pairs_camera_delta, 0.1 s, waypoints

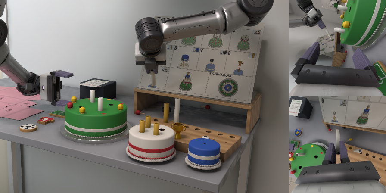R 25 -97 1284, 7 49 87, 100 1 -9, 14. L -274 -25 1393, 92 14 -37, -4 96 26, 94. Base. Camera 465, 4 -96 -26

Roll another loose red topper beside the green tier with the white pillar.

R: position x=-52 y=+23 z=+91 rotation rx=-13.9 ry=+9.8 rz=+8.7 grip=-5 | L: position x=+0 y=-1 z=+0 rotation rx=+0.0 ry=-0.2 rz=+0.3 | base forward=+0 left=+0 turn_left=+0.0
